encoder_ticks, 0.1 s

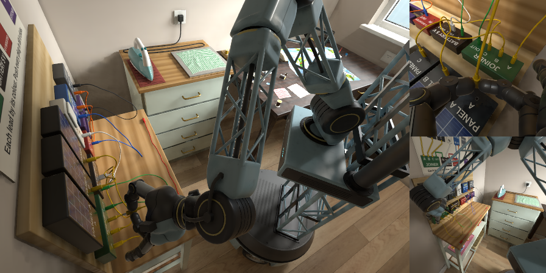R joints -24 43 56 110 -97 71 -19, 527 577 999, 75 7 -65, -57 55 -61, 4, tips 0 -16 158, 30 95 176, 0 11 161, -30 95 177. Torso joints 447. Base. Camera 335 702 1519, 18 -64 -75, -92 -37 10
1775,2535,2682,3299,939,2860,1830,4,0,-16,158,30,95,176,0,11,161,-30,95,177,447,0,0,2048

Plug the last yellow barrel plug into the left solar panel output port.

1768,2546,2675,3273,932,2856,1818,0,0,-2,150,30,94,176,0,-11,146,-30,95,177,447,0,0,2048
